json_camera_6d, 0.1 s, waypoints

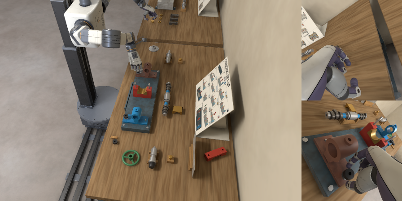R -87 -206 1649, 0 68 74, 39 68 -62, 16, tips 7 24 125, 24 66 126, 7 45 69, -10 42 61, -21 41 56. L -3 -657 1980, 0 68 73, -98 15 -14, 19, tips 17 -23 107, 17 -71 108, 6 -43 75, -10 -40 66, -21 -39 59. Base. Camera 1145, 0 -68 -74
{"right": {"position": [-0.087, -0.206, 1.649], "rotation": [0.920, -0.292, 0.263, 0.393, 0.676, -0.624], "gripper": 0.016, "thumb": [0.007, 0.024, 0.125], "index": [0.024, 0.066, 0.126], "middle": [0.007, 0.045, 0.069], "ring": [-0.010, 0.042, 0.061], "little": [-0.021, 0.041, 0.056]}, "left": {"position": [-0.003, -0.657, 1.980], "rotation": [0.207, 0.717, -0.666, -0.978, 0.150, -0.143], "gripper": 0.019, "thumb": [0.017, -0.023, 0.107], "index": [0.017, -0.071, 0.108], "middle": [0.006, -0.043, 0.075], "ring": [-0.010, -0.040, 0.066], "little": [-0.021, -0.039, 0.059]}, "base": [0.000, 0.000, 0.000]}

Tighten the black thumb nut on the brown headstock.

{"right": {"position": [-0.086, -0.206, 1.649], "rotation": [0.922, -0.289, 0.258, 0.387, 0.678, -0.625], "gripper": 0.000, "thumb": [0.005, 0.038, 0.124], "index": [0.027, 0.053, 0.124], "middle": [0.007, 0.045, 0.069], "ring": [-0.010, 0.042, 0.061], "little": [-0.021, 0.041, 0.056]}, "left": {"position": [-0.003, -0.657, 1.980], "rotation": [0.216, 0.716, -0.664, -0.976, 0.156, -0.150], "gripper": 0.020, "thumb": [0.017, -0.023, 0.107], "index": [0.017, -0.071, 0.108], "middle": [0.006, -0.043, 0.073], "ring": [-0.010, -0.040, 0.065], "little": [-0.021, -0.039, 0.059]}, "base": [0.000, 0.000, 0.000]}
